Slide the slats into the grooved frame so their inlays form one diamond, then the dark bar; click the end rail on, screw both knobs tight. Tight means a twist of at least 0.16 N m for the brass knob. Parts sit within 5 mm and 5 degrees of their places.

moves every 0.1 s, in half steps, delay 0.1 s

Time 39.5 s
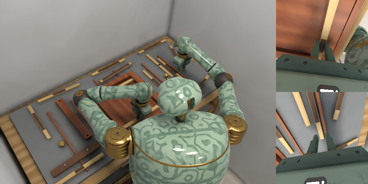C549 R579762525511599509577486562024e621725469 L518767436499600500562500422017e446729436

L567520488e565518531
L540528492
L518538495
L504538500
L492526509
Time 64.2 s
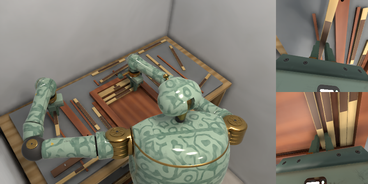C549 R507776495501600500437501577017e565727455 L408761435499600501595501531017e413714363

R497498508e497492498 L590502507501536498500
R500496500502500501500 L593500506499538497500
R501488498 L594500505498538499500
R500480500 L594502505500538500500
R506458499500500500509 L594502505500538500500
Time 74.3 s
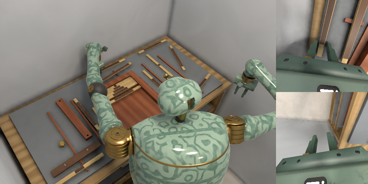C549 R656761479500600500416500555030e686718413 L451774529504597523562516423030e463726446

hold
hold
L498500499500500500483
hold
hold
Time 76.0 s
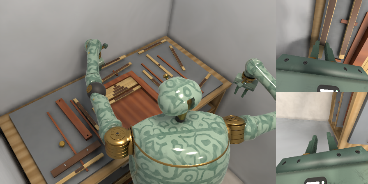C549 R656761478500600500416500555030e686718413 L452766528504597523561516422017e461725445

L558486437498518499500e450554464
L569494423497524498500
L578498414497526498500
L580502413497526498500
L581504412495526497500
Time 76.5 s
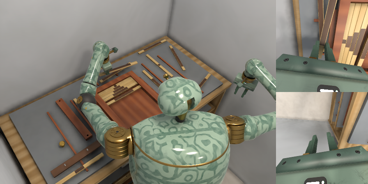C549 R656761478500600500417500555030e686718413 L468760511508597522546516413017e448737436

L581504412494526499500
L581504412494526499500
L581504412497528498500
L581502412497528498500e493504493
L581502412497526498500e500502500
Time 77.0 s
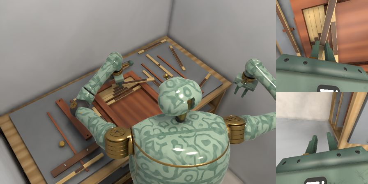C549 R656761478500600500417500555030e686718413 L487761491512598518527514405017e441740430

L581502412494526499500e506500506
L581500412494526499500
L581502412497526498500
L581502412497526498500
L579502412497526498500e533498526
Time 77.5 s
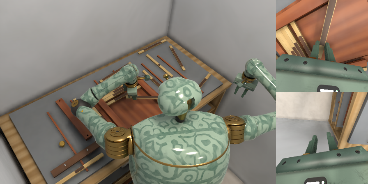C549 R656761478500600500417500555030e686718413 L510762466516598512501512401017e443739431

L574500419497524498500e541500528
L562500431498520499500e540498527
L544500452498514499500
L525500471498510499500
L510500488
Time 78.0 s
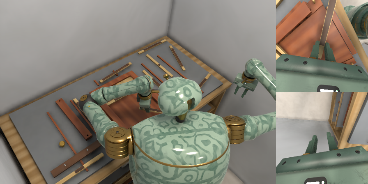C549 R656761478500600500416500555030e686718413 L527762447518598507482511402017e452738438

L503500495
hold
hold
B500499502
B500497508
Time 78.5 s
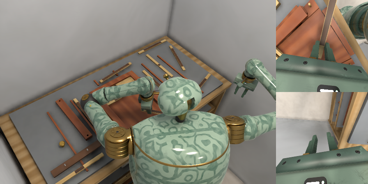C549 R656761478500600500416500555030e686718413 L529762446519598506480510402017e453738438

B501493518
B502488529
B502483539
B503479549
B503475558
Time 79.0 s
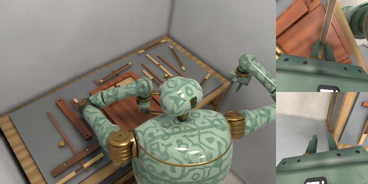C549 R649761490500600500412500547030e685718425 L525762445518598508490510401017e451738431

B504473565
B505470570
B505468575
B505467579
B506467581
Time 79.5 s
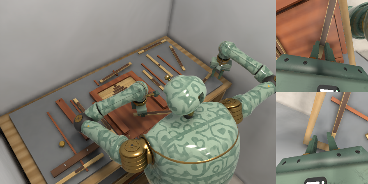C549 R627761515500600500403500523030e679718460 L518762440516598513516510402017e450738409

B506466581
B506467579
B505468577
B505469573
B504472567
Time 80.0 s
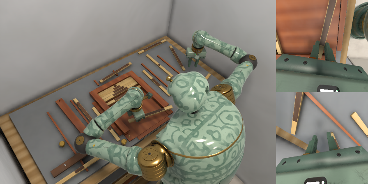C549 R594761535500600500400500493030e659718498 L512762432511598517543510410017e455738383

B504475559
B503478551
B502482542
B501487532
B501491522
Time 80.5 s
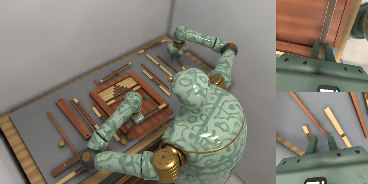C549 R569761544500600500403500474030e639718521 L509762427508598518560510421017e463738366

B501496511
hold
hold
hold
hold
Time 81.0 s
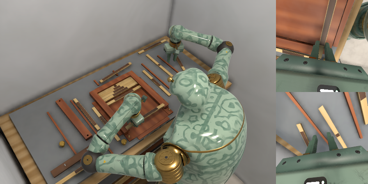C549 R565761544500600500404500471030e634718525 L508762426507598519562510422017e465738363

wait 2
E496499
E476497
E445493
E414490
E397488
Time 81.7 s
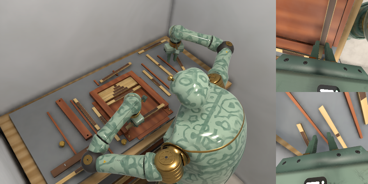C549 R565761544500600500404500471030e635718525 L508762426507598519562510422017e465738363

E402488
E428491
hold
hold
hold
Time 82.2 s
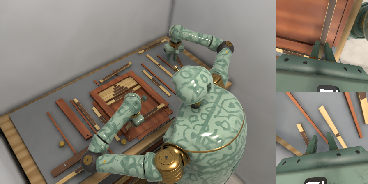C549 R565761544500600500404500471030e635718525 L508762426507598519562510422017e465738363

hold
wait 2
L502500499
R506498508 L511506494
R511498520 L521512488
R520500538 L533524483
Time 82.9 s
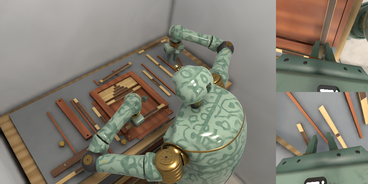C549 R566761545500600500404500471030e635718525 L509763425507598519562510422017e465739363

R530500556 L535534482499502498500
R538500572 L525542487
R542500580 L509542495e515544493
R541500575 L497534505e515540496
R535498565 L489522514e513528500
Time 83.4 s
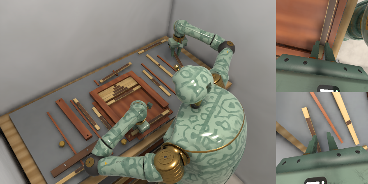C549 R572761558500600499404500471030e636717524 L515771422508598518562509422017e468746362

R525498547503502500500 L482510522e509514505
R516500529 L477506529e506508511
R506500513 L468506539e507508518
L460506548e509510521
L451506560e511510530
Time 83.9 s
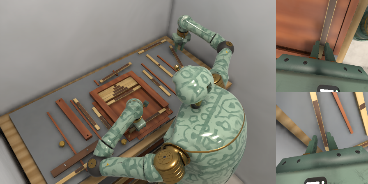C549 R580762571500600500404500472030e634718525 L511774427509598518561509422017e470750364

L443504570e515510537
L439504573e518508544
L440502575e519506549
L440500575e522502552
L441498574e523498556
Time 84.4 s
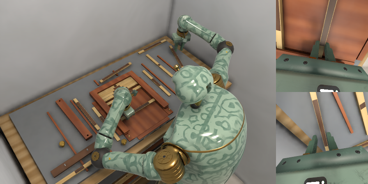C549 R579762571500600500404500472030e634718525 L496775446509598517561508422018e473751374

L443496572501498502504e526496557
L448496566e526492557
L461496550e521490545
L474496531503500503510e514494530
L487496516503500503504
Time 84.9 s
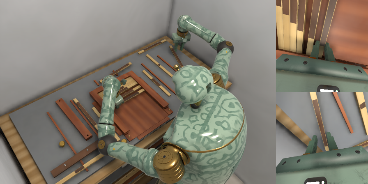C549 R579762572500600500404500472030e635718525 L482775464509598517562508422017e479749388

L494496505501500502500
hold
hold
hold
hold
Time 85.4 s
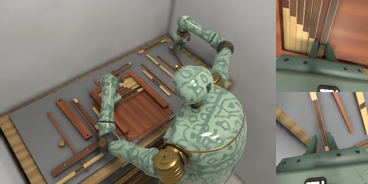C549 R579761571500600500404500472030e635718525 L480774466508598518562509422023e480749390

hold
L502498499
L502488499
L502472499500500500503
L497450497498504501500
L493434495498510501500
